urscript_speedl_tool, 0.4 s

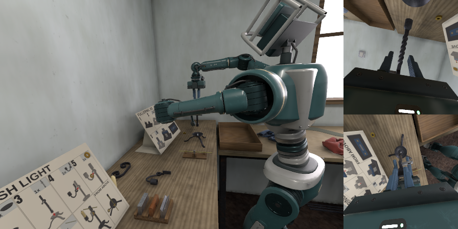R 156 187 1091, 0 100 -1, 91 0 -41, 16. L 155 285 1085, 38 39 84, -91 0 41, 40. Base. Camera 498, -2 25 97, 100 7 0

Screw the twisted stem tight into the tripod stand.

speedl(in_tool([0.001, 0.000, 0.001, 0.00, 0.00, -0.01]), a=5) # right
rq_move(254) # right
speedl(in_tool([0.003, 0.000, -0.099, 0.00, 0.04, 0.00]), a=5) # left
rq_move(163) # left
set_base([0.000, 0.000, 0.000])
